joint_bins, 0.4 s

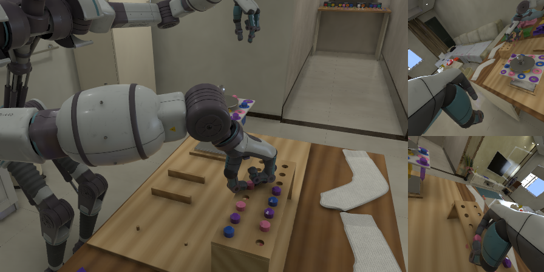R joints 100 36 -66 71 84 -60 -21, 924 -162 126, 2 2 -100, 65 76 2, 5, tips 24 38 133, 27 75 134, 9 54 88. L joints 84 78 -32 105 90 -77 -2, 672 483 346, 1 0 -100, -91 42 -1, 17, tips 22 -32 153, 23 -85 155, 9 -54 93. Torso joints 411. Base. Camera 1095 -751 571, -39 80 -45, 90 44 -1

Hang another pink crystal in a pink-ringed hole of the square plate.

142 129 130 132 132 114 135 0 128 128 128 128 128 128 128 128 124 128 128 128 128 128 128 128 36 128 128 128 128 128 128 128 128 128 128 128 128 128
